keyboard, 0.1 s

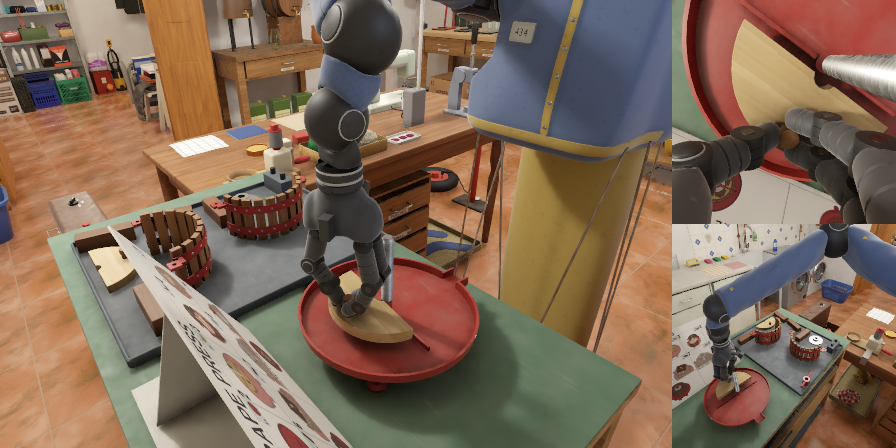R -2 411 512, 1 100 -1, 89 -1 -46, 2, tips 0 -14 175, 15 10 177, -15 11 178. Base. Camera 520, -2 49 87, 100 4 0

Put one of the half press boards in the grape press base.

> d1 f3 w1 l1 x2
